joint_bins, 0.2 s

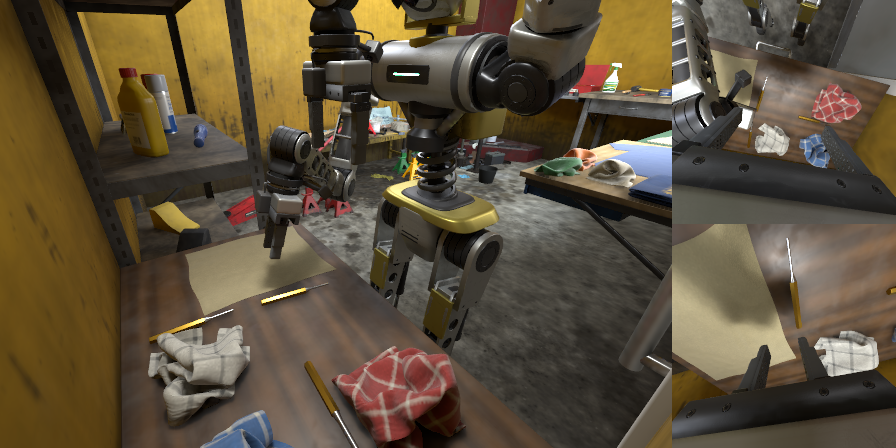R joints 20 -7 -34 108 -4 -114 39, 416 -28 930, 29 0 -96, 10 99 3, 40. L joints 156 16 -138 119 -33 57 -123, 330 89 1145, 0 0 -100, 0 100 0, 110. Torso joints 485. Base. Camera 590 516 1269, -46 -76 -46, -85 52 -2

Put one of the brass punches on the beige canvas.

139 121 128 96 143 126 139 92 128 128 128 128 128 128 128 255 128 128 128 128
